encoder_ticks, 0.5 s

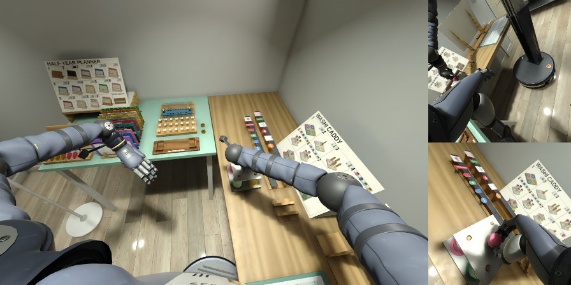R joints 58 7 -93 67 28 -89 117, 569 -51 121, -1 -1 -100, 70 -72 0, 19, tips 11 30 123, 23 69 125, 6 59 123, -10 43 56, -22 42 51. L joints 54 68 -81 76 120 -76 -117, 407 408 170, 0 0 -100, 38 92 0, 96, tips 15 34 108, 21 -127 110, 4 -128 111, -12 -128 107, -30 -123 86. Torso joints 912. Base. Head 12 50. Camera 124 15 800, 63 13 -77, 21 -98 0
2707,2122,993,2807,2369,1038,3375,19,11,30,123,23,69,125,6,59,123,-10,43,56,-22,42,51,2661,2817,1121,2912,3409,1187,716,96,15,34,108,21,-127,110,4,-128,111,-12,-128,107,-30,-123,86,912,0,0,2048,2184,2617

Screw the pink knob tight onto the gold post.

2709,2120,994,2802,2369,1045,3372,41,15,17,124,23,75,125,6,73,124,-10,40,60,-22,40,54,2661,2817,1121,2911,3409,1186,716,96,15,34,109,21,-127,110,4,-128,111,-12,-129,107,-29,-123,87,912,0,0,2048,2183,2617
